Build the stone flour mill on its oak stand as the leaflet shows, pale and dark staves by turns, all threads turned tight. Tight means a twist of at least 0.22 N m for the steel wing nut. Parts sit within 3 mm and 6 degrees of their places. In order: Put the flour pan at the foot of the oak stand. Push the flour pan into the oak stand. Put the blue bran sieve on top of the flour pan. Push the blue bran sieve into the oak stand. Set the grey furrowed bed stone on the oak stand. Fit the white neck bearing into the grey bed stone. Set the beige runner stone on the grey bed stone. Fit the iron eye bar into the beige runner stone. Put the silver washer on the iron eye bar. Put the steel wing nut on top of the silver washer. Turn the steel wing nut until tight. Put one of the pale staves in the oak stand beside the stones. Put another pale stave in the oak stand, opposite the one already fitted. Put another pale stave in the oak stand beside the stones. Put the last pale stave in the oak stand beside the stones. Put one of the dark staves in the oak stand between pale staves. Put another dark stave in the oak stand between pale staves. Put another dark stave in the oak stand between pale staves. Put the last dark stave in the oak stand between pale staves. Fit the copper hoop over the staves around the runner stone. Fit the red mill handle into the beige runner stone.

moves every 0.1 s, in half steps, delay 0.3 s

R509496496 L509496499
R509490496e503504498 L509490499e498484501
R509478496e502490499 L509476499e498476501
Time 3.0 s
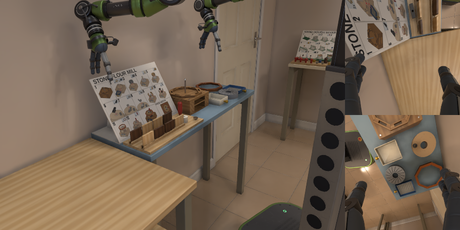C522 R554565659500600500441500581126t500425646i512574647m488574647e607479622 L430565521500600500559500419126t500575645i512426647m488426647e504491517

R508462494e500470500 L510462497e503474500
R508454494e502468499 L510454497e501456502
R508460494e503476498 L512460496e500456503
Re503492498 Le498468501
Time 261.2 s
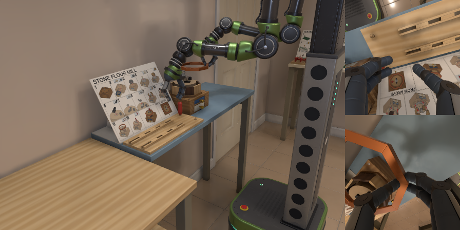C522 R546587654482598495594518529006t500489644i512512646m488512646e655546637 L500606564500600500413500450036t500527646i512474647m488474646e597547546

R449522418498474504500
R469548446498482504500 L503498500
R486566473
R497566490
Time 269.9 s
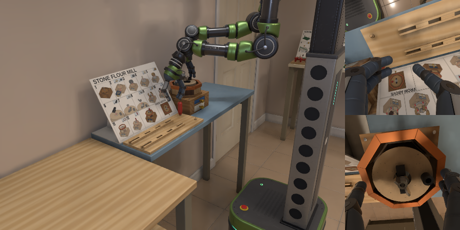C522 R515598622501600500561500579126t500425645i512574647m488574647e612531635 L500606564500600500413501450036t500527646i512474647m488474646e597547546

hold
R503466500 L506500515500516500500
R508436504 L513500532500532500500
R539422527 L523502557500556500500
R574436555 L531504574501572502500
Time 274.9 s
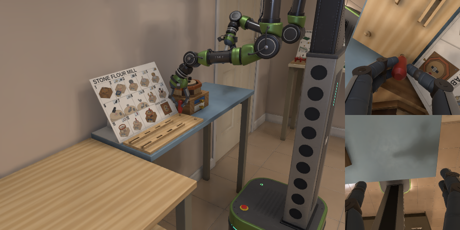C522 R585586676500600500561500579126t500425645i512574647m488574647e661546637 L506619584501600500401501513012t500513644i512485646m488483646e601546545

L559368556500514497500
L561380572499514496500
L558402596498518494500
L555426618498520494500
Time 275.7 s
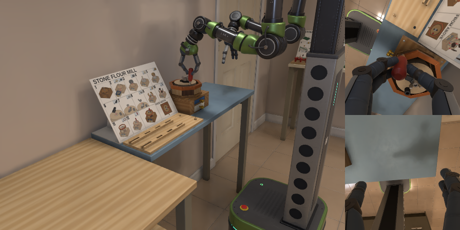C522 R585586676500600500561500579126t500425645i512574647m488574647e661547637 L523583605503600498404504528012t500513644i512485646m488483646e598547545

L481496587
L486524546
L494530516
hold
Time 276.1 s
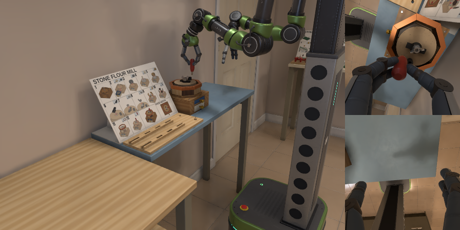C522 R585586676500600500561500579126t500425645i512574647m488574647e661546637 L523577628506600497407506537012t500513644i512485646m488483646e587545559

L502506499
hold
hold
hold
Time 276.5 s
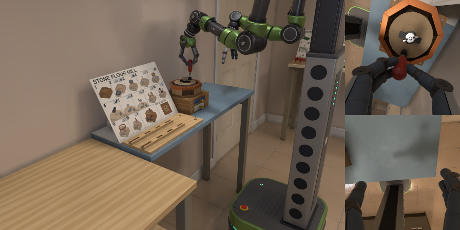C522 R585586676500600500561500579126t500425645i512574647m488574647e661547636 L522581632506600497408507538012t500513644i512485646m488483646e586545560

L499504498
L496510498500500497500
L496514498
L496514498
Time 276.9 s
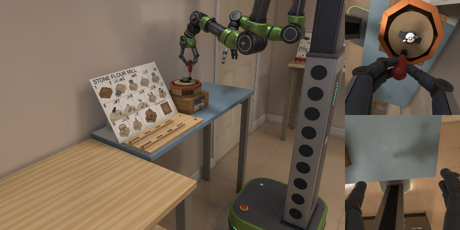C522 R585586676500600500561500579126t500425645i512574647m488574647e661547637 L522581632506600497408507538012t500513644i512485646m488483646e586545560

L499514498
L500514500
hold
hold
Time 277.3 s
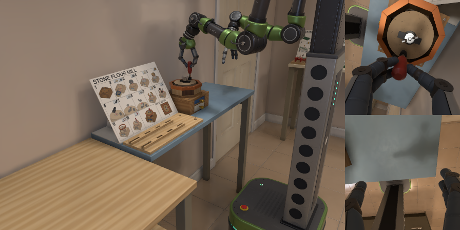C522 R585586676500600500561500579126t500425645i512574647m488574647e661547637 L521584632508600497408508538012t500513644i512485646m488483646e586545560

hold
hold
L502510496
L502516496
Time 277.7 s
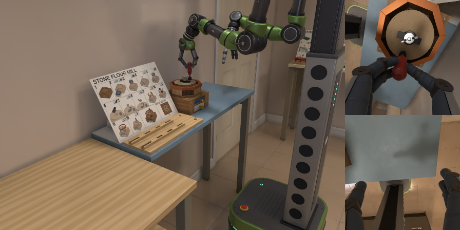C522 R585586676500600500561500579126t500425645i512574647m488574647e661546637 L521585632507600497408508538012t500513644i512485646m488483646e586545560

L502520496501500502500
L503522498t500471484i500528486
L503524498502500503500
L503526498
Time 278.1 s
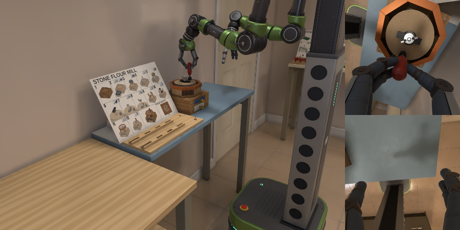C522 R585586676500600500561500579126t500425645i512574647m488574647e661546637 L521585632507600497408508538012t500513644i512485646m488483646e586545560

L502522496
hold
hold
hold
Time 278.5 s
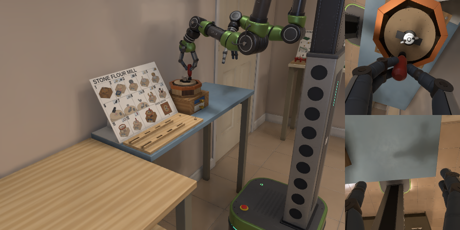C522 R585586676500600500561500579126t500425645i512574647m488574647e661546637 L521588632506600499408506538012t500513644i512485646m488484646e587545559

L502518496
L502524496
Lt500469481i500526488m500527488
hold
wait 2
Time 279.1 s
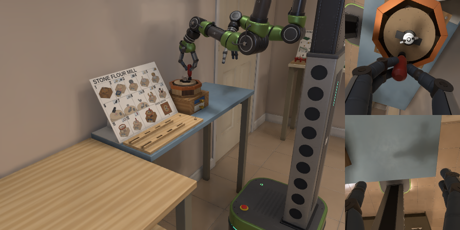C522 R585586676500600500561500579126t500425645i512574647m488574647e661546637 L521588632506600499408506538012t500513644i512485646m488483646e587545559

L502510496
L502498499
L502496499
L502496499
hold
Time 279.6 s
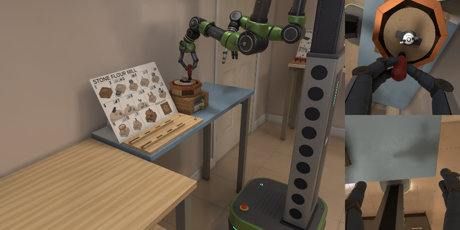C522 R585586676500600500561500579126t500425645i512574647m488574647e661547637 L521588632506600499408506538012t500513643i512485646m488483646e587545559

hold
hold
hold
hold
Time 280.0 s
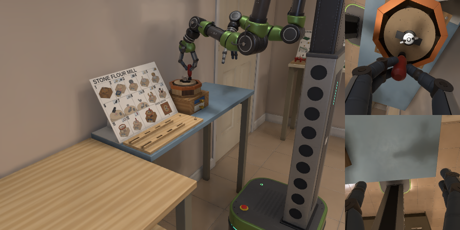C522 R585586676500600500561500579126t500425645i512574647m488574647e661547637 L521587632506600498408507538012t500513643i512485646m488483646e587545559

R502500499 Lt500477488i500521491m500522491
Lt500492497i500507498m500508498
Lt500501500i500499500m500499500
Lt500502500i500498500m500498500
Lt500502500i500497500m500497500
Lt500503500i500497500m500497500
Lt500508501i500494500m500495500
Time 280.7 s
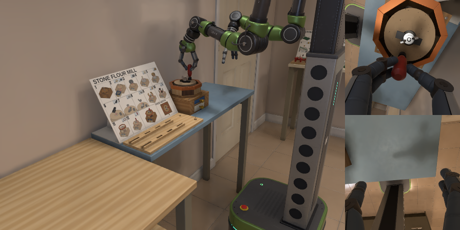C522 R585586676500600500561500579126t500425645i512574647m488574647e661546637 L521587632506600498408506538016t500515644i512483647m488481647e587545559

hold
Lt500506501i500497500m500499500
hold
hold
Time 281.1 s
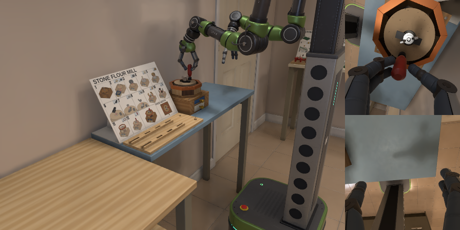C522 R585586676500600500561500579126t500425645i512574647m488574647e661547637 L521587632506600498408506538028t500522645i512477647m488476647e587545559

hold
L502496499
L502470499
L502438499
L502416499
L502416499
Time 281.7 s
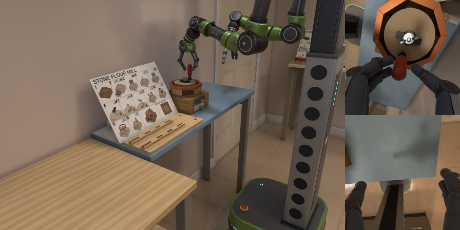C522 R585586676500600500561500579126t500425645i512574647m488574647e661547636 L521586632506600498408506538031t500524645i512476647m488476647e587545559

L502440499
hold
hold
hold
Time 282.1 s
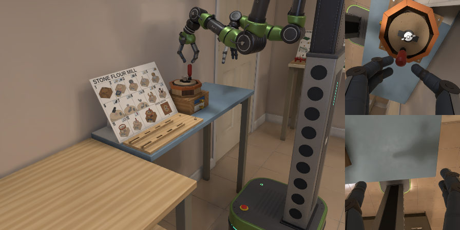C522 R585586676500600500561500579126t500425645i512574647m488574647e661547636 L521574632506600499408506538031t500524645i512476647m488476647e585545562

hold
L500498473498490501500
L499498444500480503500
L500498407498466504500
L500500380498456504500
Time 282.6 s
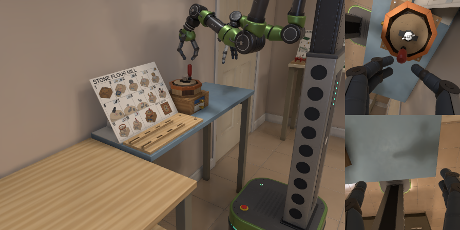C522 R585586676500600500561500579126t500425645i512574647m488574647e661547636 L521573632506600498408506538031t500524645i512476647m488476647e585545562

L499500364498450504500
L498500356499448506500
L498500356499446506500
L498498356499446506500
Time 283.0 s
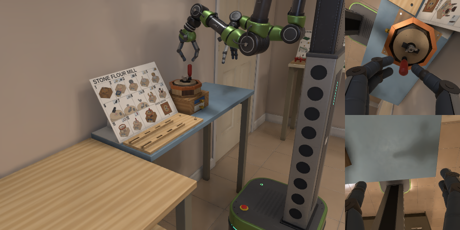C522 R585586676500600500561500579126t500425645i512574647m488574647e661547636 L521572618504600499402505520031t500524645i512476647m488476647e591546553

L498498359498446504500
L500498365498450504500
L500500387500458503500
L501500411500468503500
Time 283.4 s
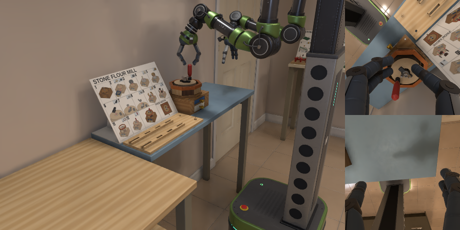C522 R585586676500600500561500579126t500425645i512574647m488574647e661547637 L520572594502600500401502490031t500524645i512476647m488476647e600546544

L501500446498480501500
L501500474498490501500
hold
hold
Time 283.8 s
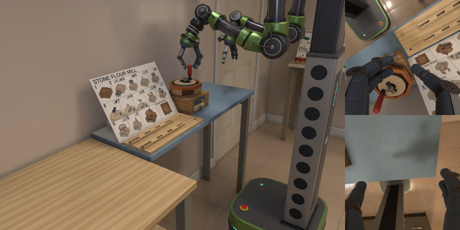C522 R585586676500600500561500579126t500425645i512574647m488574647e661546637 L520572576500600501405501467031t500524645i512476647m488476647e607546541

L502498499
hold
hold
hold
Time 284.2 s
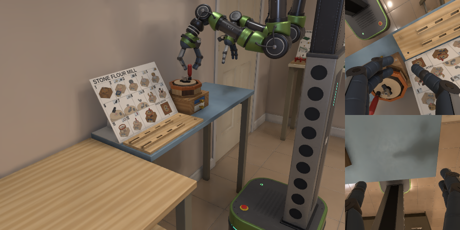C522 R585586676500600500561500579126t500425645i512574647m488574647e661546637 L520573574500600500406500465031t500524645i512476647m488476647e607546541

hold
hold
hold
hold
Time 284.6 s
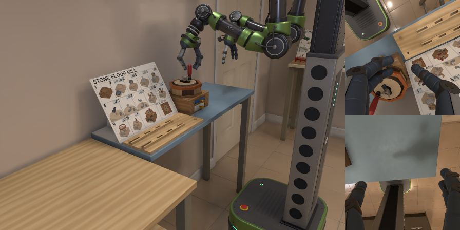C522 R585586676500600500561500579126t500425645i512574647m488574647e661547637 L520572574500600500406500465031t500524645i512476647m488476647e607546541

hold
hold
hold
hold
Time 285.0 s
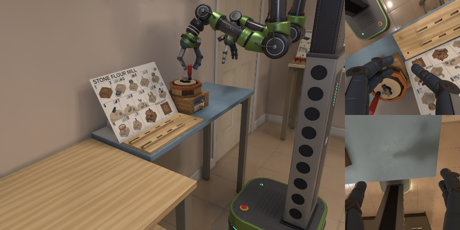C522 R585586676500600500561500579126t500425645i512574647m488574647e661547637 L520572574500600500406500465031t500524645i512476647m488476647e607546541

done
